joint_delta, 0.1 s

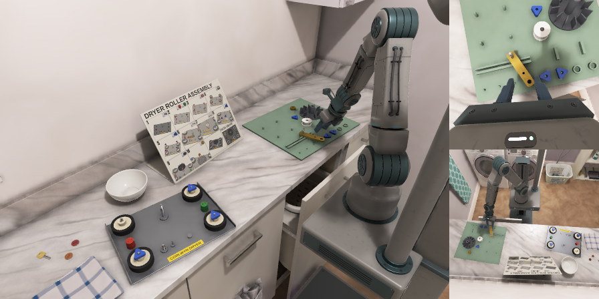R joints 49 21 4 132 -108 -13 79, 413 -287 87, 43 -11 -89, -23 -97 1, 43. Torso joints 605. Base. Camera -138 802 821, 60 -55 -59, -70 -72 -4

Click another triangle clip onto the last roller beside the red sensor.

R526546473443496470483500 B500500500
